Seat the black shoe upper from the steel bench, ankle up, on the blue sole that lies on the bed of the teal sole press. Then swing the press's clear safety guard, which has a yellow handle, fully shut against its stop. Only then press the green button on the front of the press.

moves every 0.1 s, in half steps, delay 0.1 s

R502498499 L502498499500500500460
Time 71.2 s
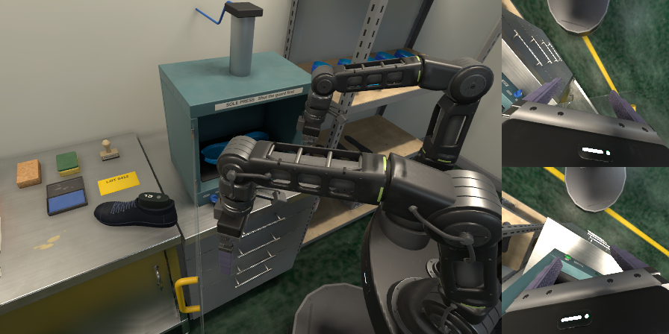C542 R556647430500600500473500404110e638565414 L501647342500600500473500404110e581574315

R505500503 L499492498501500502460
R512502505 L497482497502500506460
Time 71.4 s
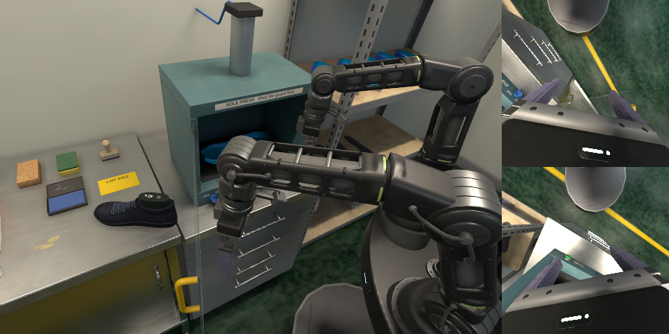C542 R556647430500600500473500404110e638565414 L501647342500600500473500404110e581574315

R522502511 L494462493504500514460
R530506519e527502524 L487442491506502523460
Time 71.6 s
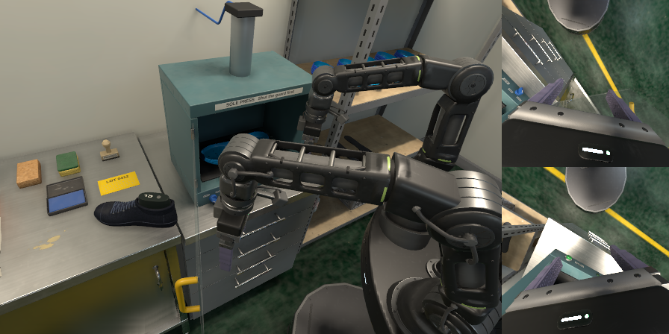C542 R557647431500600500473500404110e639565416 L500644342497600501473500404094e582573315

R540510524e526498495 L482422486508502529460
R545512529e524494467 L477410483509502533460
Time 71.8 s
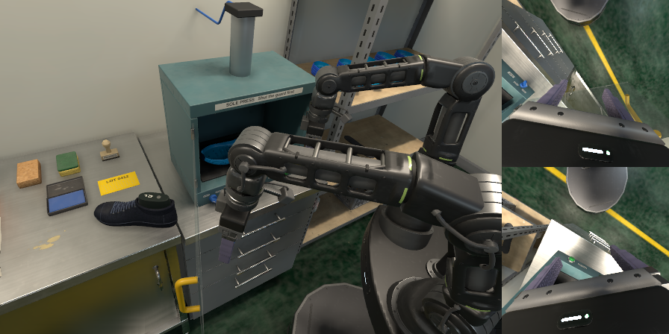C542 R560648433500600500473499404110e642565419 L498637341487599504472500404076e586571311

R550512532 L474404482510502537460
R551512534e513496449 L476402482510502537460
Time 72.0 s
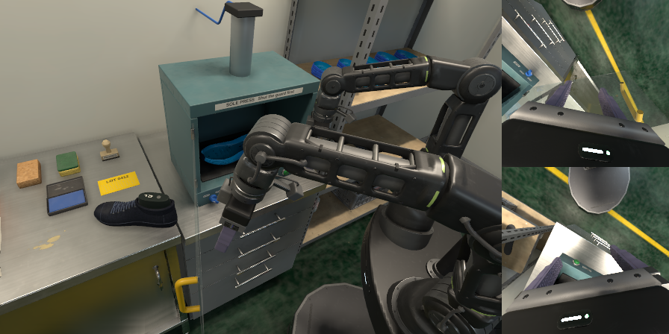C542 R565650437500600500473500404110e644564415 L495627339475596508471500404058e590569306

R551512534e507496450 L477400483510502537460
R549512534e502498452 L475400484510502537460
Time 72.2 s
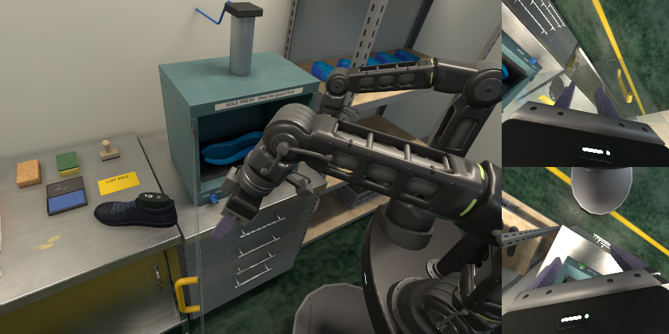C542 R571651440500600500473499404110e646564409 L493616337462592512471500404040e595568300

R549512534e499500459 L468412482511498532464
R551512534e495502460 L457428478507494527500
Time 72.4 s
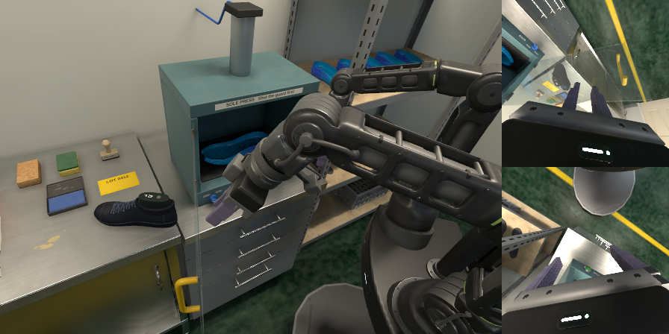C542 R576653444500600500473499404110e647563404 L490605335450585516470500405022e599567295

R549512534e496502468 L446456475506490521500
R547512535e496502478 L434488472504488514500
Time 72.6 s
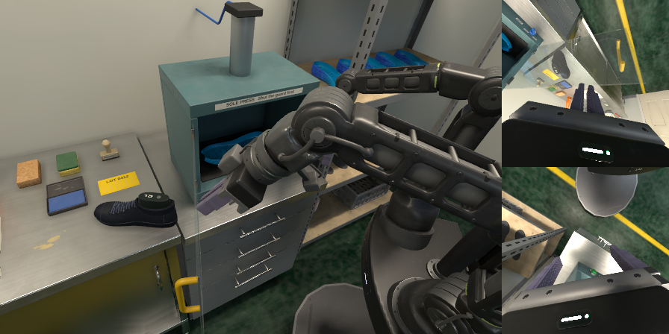C542 R581654448500600500473500404110e646564400 L484598333442580516473500404004e600567293

R548514533e490502478 L436516476502488508500
R548514533e491502484 L447538481501490504500
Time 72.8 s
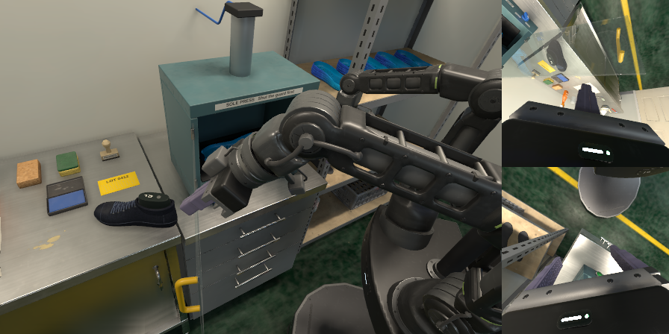C542 R586655452499600500473500404110e646564397 L476599330438577514478500403000e598568296

R548512533e490502486 L465546487501494502500
R551512534e484502488 L481548493
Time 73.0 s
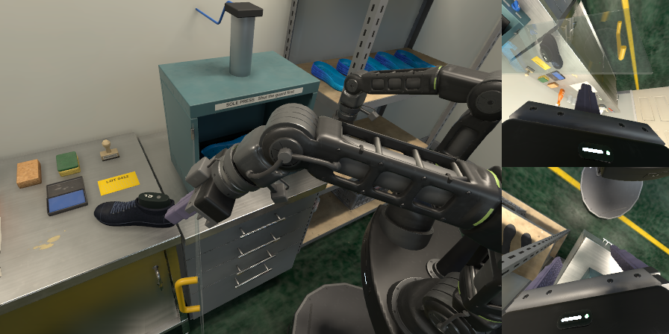C542 R591657455500600500473500404110e645564395 L471604328437577512481500402000e595568298

R551512534e486502495 L502540499
R550512532e482502496 L524526504500502500500
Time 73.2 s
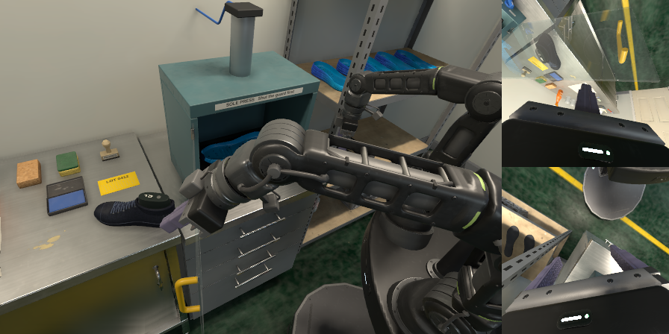C542 R595658458500600500473500404110e644564394 L469608328437577512481500402000e594568299

R548512531e476502494 L546512508500506500500
R540510526e472502497 L563504512500510500500
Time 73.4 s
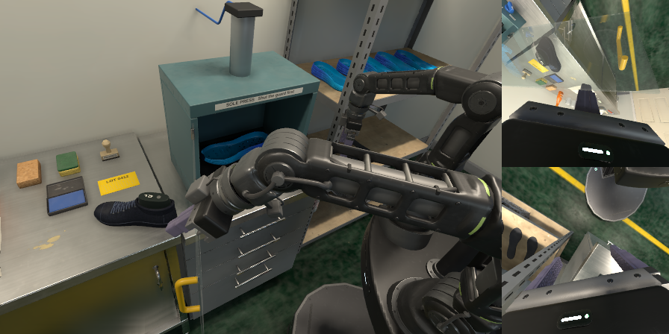C542 R602660463500600499473499404110e642564394 L472611328437576513480500402000e595568297

R530506521e477502498 L577500518500514500500
R520504513e481502499 L585498525500516500500
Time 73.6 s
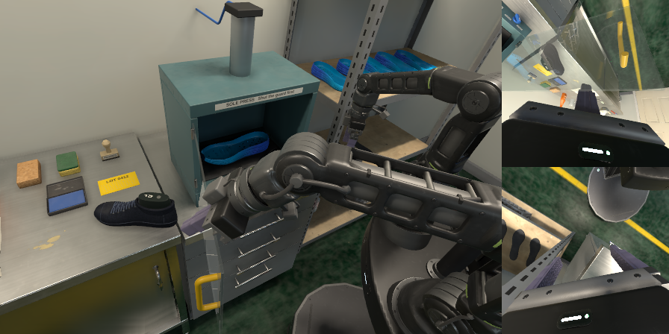C542 R606661466500600500473500404110e639565393 L480612330437576516476500403000e600568291

R512502507e489502499 L589498530500518500500
Re496502499 L586500533499518498500
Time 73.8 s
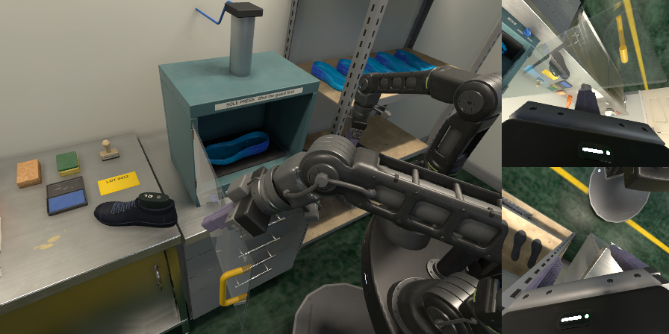C542 R608662467500600500473500404110e637565393 L489612333438576520470500405000e605569284

L583500538499518498500
L580498545499518498500
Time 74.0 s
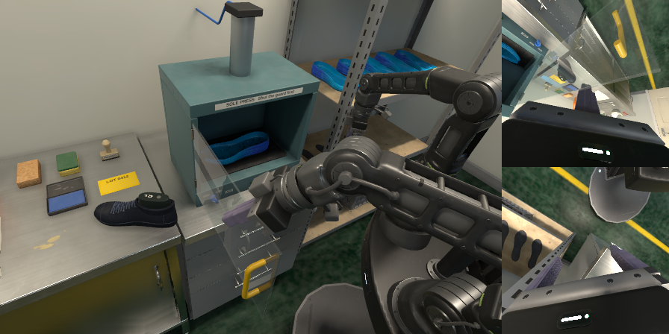C542 R608662467500600500473500404110e637565393 L499612337440576524463500407000e609571277

L577498546499516498500
L568500544499514498500
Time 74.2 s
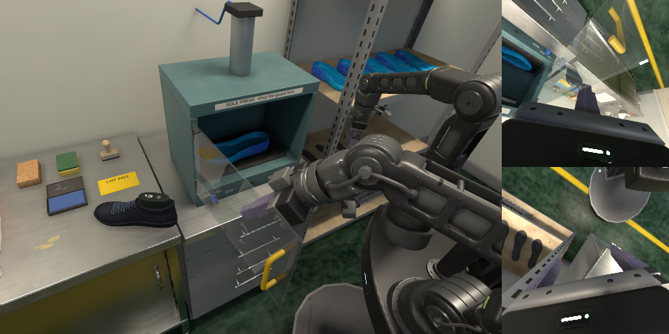C542 R608662467500600500473500404110e637565393 L507611342441576528457500410000e612573273

L554500537499512498500
L539500531502510499500
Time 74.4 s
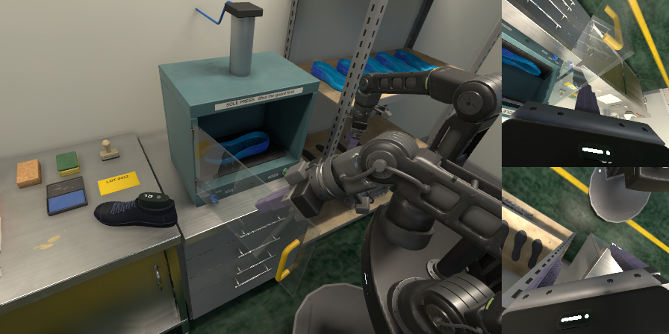C542 R608662467500600500473500404110e637565393 L514612346443576530453499412000e614574270

L524500520502506499500
L513500511499504498500
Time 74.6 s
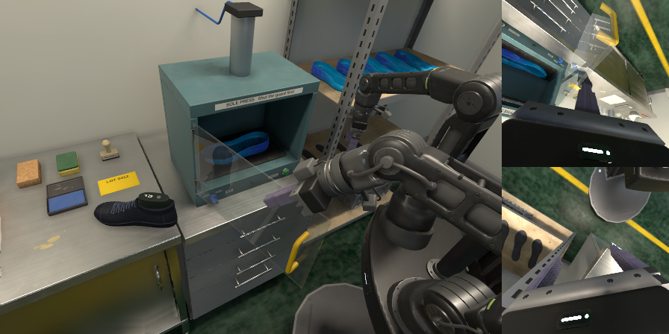C542 R608662467500600500473500404110e637565393 L518612349444576532450500413000e615575269

L508498506
hold
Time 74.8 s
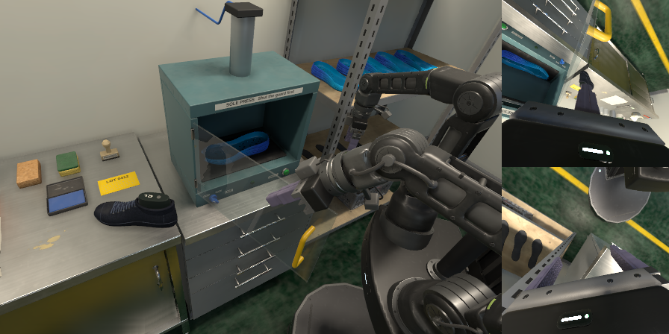C542 R608662467500600500473500404110e637565393 L519612350445577533449500414000e615575269

hold
hold
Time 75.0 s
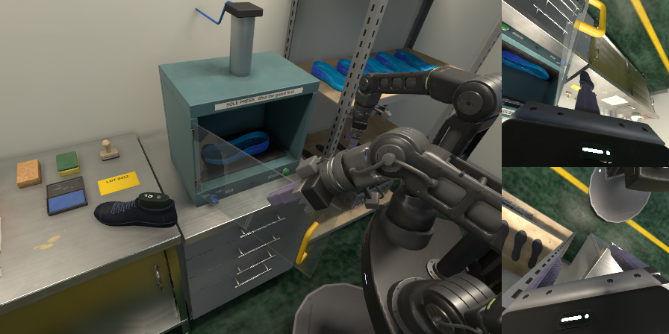C542 R608662467500600500473500404110e637565393 L519612350445577533449500414000e615575269

hold
hold
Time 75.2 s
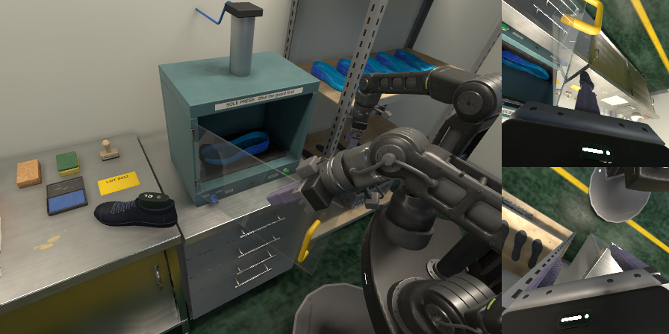C542 R608662467500600500473500404110e637565393 L519612350445577533449500414000e615575269

L494498491
L482496480
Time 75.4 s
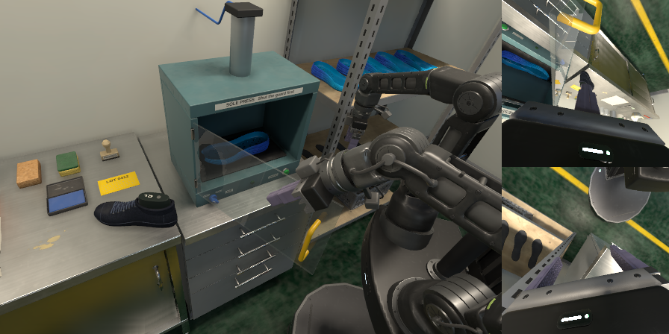C542 R608662467500600500473500404110e637565393 L519612350445577533449500414000e615575269

L464496473499502502500
L447498471497502503500
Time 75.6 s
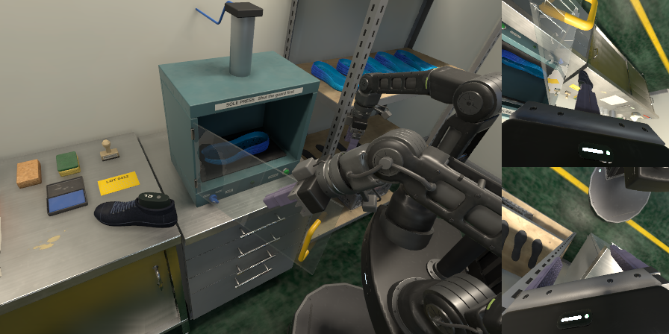C542 R608662467500600500473500404110e637565393 L516611347445577533449500414000e615575269

L426506481494504502500
L409516493490506503540
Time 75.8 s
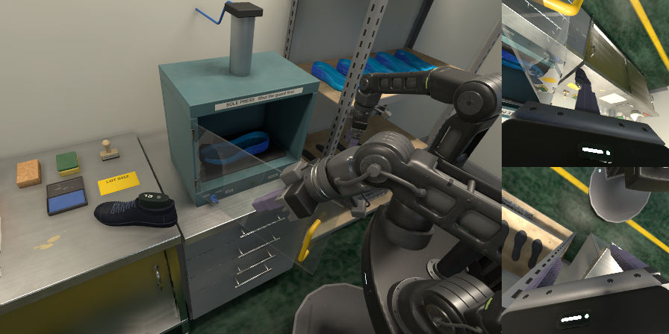C542 R608662467500600500473500404110e637565393 L511611345445577532448498415000e613574271

L401522508489506505540
L397526517489506507540
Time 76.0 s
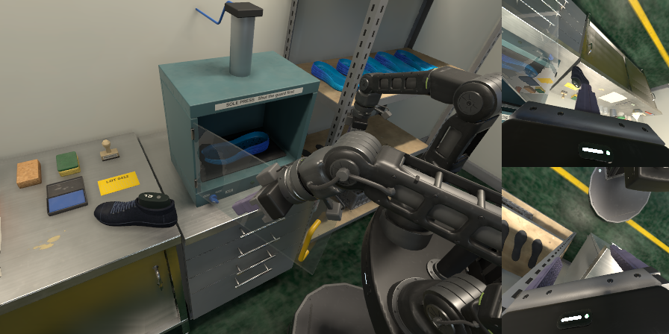C542 R608662467500600500473500404110e637565393 L498614344445578531445494416000e609571278

L396528522488508508540
L396528522488508508540
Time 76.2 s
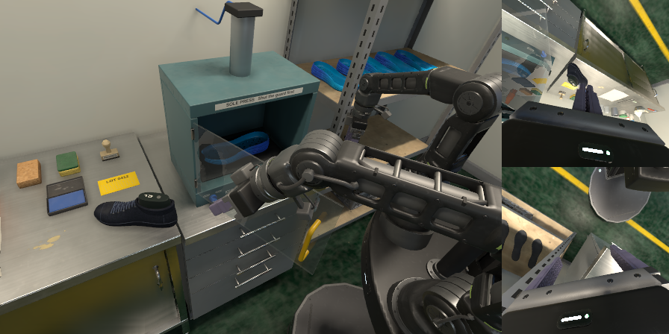C542 R608662467500600500473500404110e637565393 L487617347444578529443490418008e603568288

L399528523489508507540
L403528526491510506540
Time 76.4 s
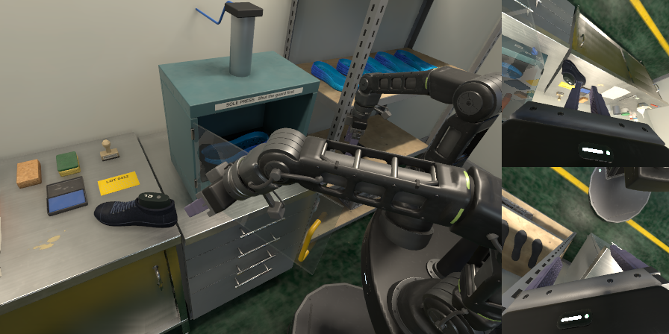C542 R608662467500600500473500404110e637565393 L475620349444578527441484421026e595568300

L417532531498512509540
L434534539507514511540
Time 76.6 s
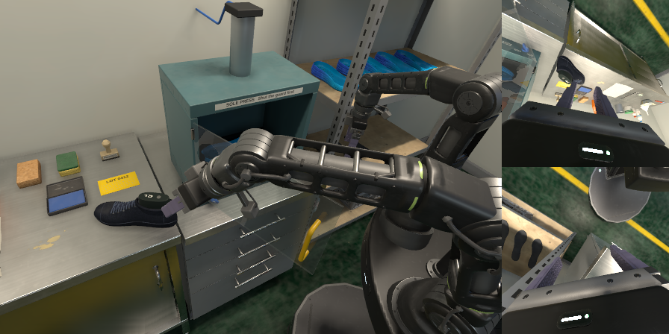C542 R608662467500600500473500404110e637565393 L465623352443578527438481424044e587570308

L450532547517518510540
L465532553525522510540
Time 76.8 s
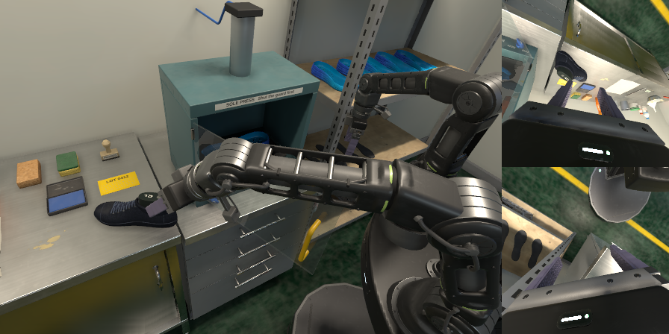C542 R608662467500600500473500404110e637565393 L458627357442575533434481427062e580574312

L472532557530524513540
L474530559530524513534
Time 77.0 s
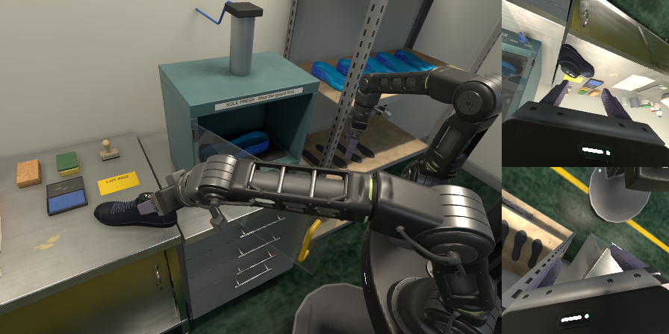C542 R608662467500600500473500404110e637565393 L454631363443569545429486431080e575577310

L476530558530524511500e451540478
L476530558532524510500e445550480
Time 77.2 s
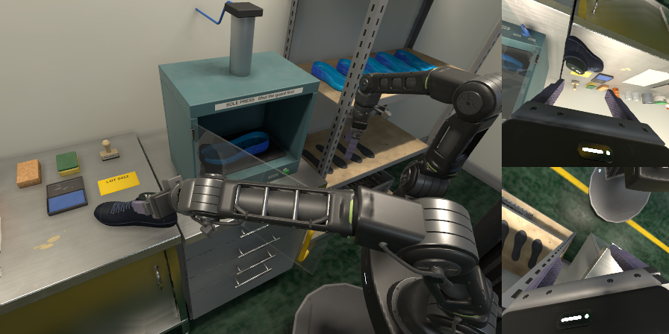C542 R608662467500600500473500404110e637565393 L451635369445562557423490437098e570580308

L476530558532524510500
L478528556532524510500
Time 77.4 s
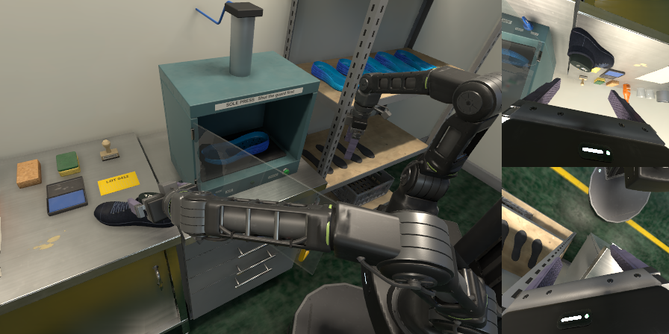C542 R608662467500600500473500404110e637565393 L448639375449553568418494443110e565586306

L478528556532522512500
L477526554532522512500
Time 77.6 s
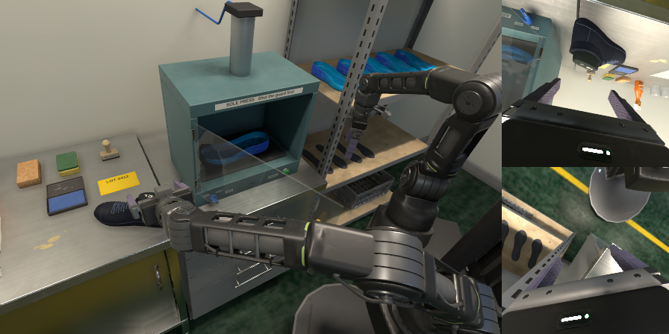C542 R608662467500600500473500404110e637565393 L445642381454543577413497450110e558593304

L480524549529522509500
L484520542525518508500
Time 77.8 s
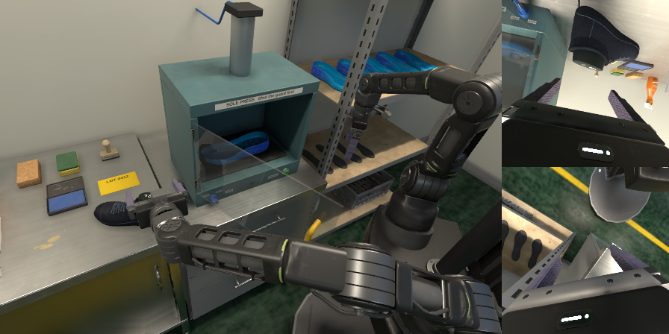C542 R608662467500600500473500404110e637565393 L443646387459532585410499457110e551603304

L491512529518512505500
L496506516511508503500
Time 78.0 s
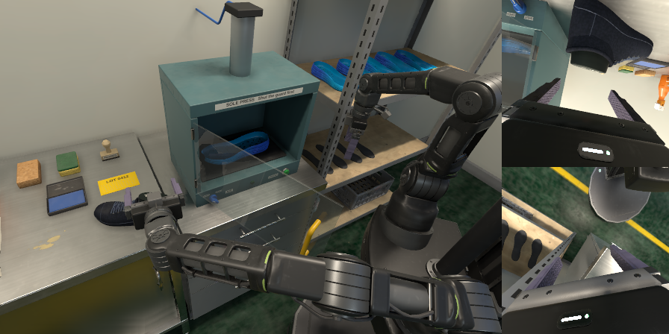C542 R608662467500600500473500404110e637565393 L441648391464525590407500463110e546613306

L500502506
L502500501502500501500
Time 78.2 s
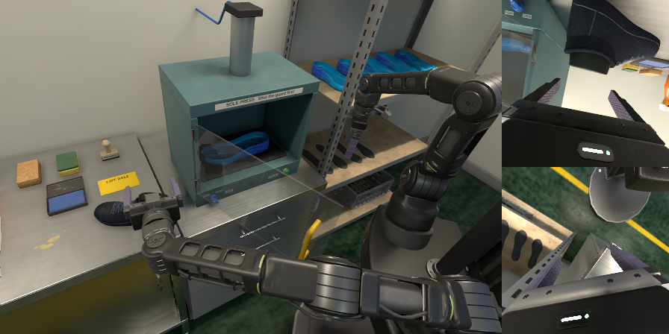C542 R608662467500600500473500404110e637565393 L440649393466521592406500465110e544619308

hold
hold
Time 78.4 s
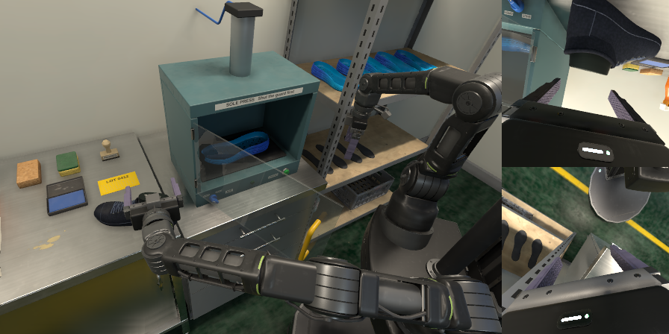C542 R608662467500600500473500404110e637565393 L440649393466521592406500465110e544620308

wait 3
L504496501
hold
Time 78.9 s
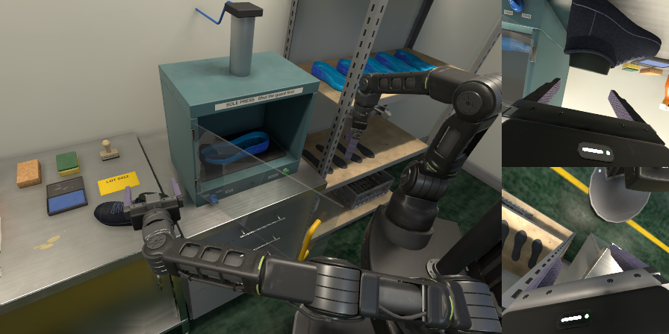C542 R608662467500600500473500404110e637565393 L440649393466521592406500465110e544620308

hold
hold
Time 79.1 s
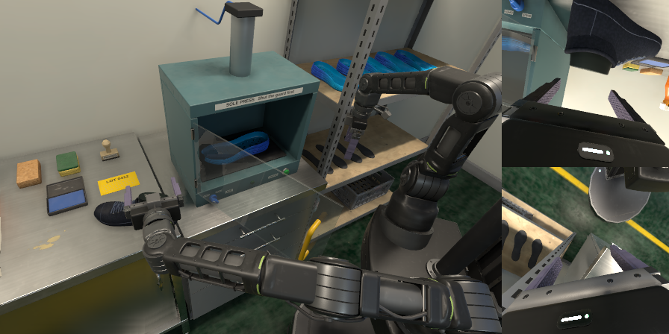C542 R608662467500600500473500404110e637565393 L440648393466521592406500465110e544619308

L502504501
L501512504
L500520506
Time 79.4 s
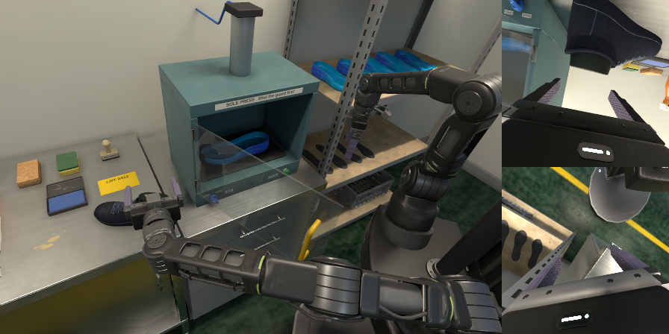C542 R608662467500600500473500404110e637565393 L440649393466521592406500465110e544619308

L498528509
L499532511
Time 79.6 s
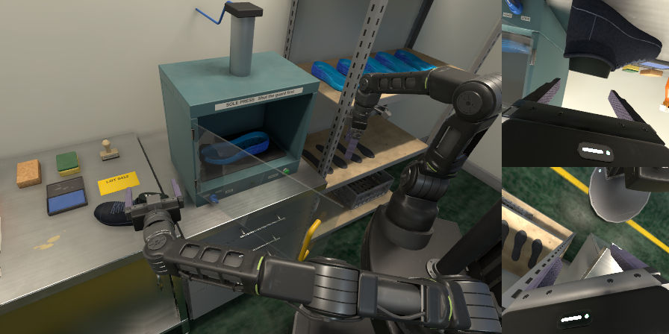C542 R608662467500600500473500404110e637565393 L440651394466521592406500465110e544621308

L499530511
L500522508
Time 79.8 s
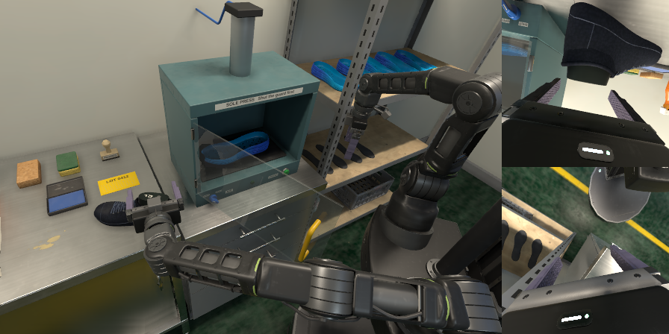C542 R608662467500600500473500404110e637565393 L440655395466521592406500465110e543624309

L501514504
L502506501
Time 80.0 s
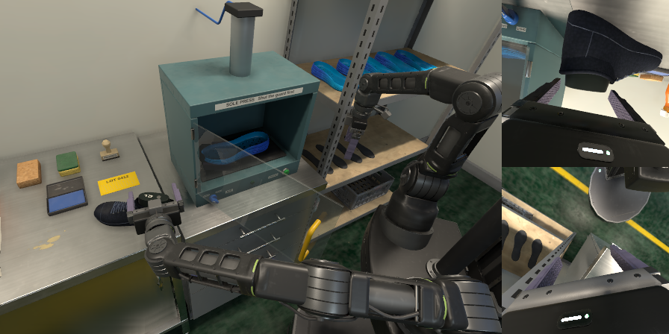C542 R608662467500600500473500404110e637565393 L439658396466521592406500465110e542626310

L502500499
hold
